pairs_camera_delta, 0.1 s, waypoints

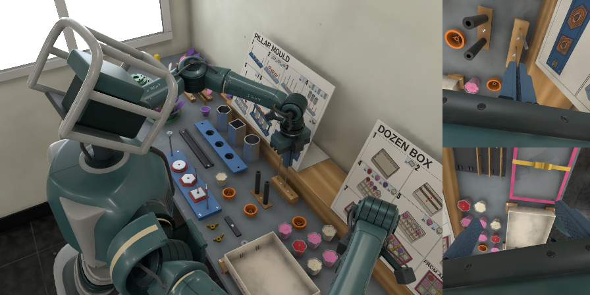R 270 275 833, 2 75 66, -66 50 -55, 110. L 203 46 1234, 2 74 67, 88 -33 34, 3. Base. Camera 992, -1 -75 -66

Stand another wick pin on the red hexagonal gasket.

R: position x=+0 y=-1 z=-1 | L: position x=-30 y=-60 z=-48 rotation rx=-0.5 ry=-0.2 rz=+0.1 grip=-3 | base forward=+0 left=+0 turn_left=+0.0
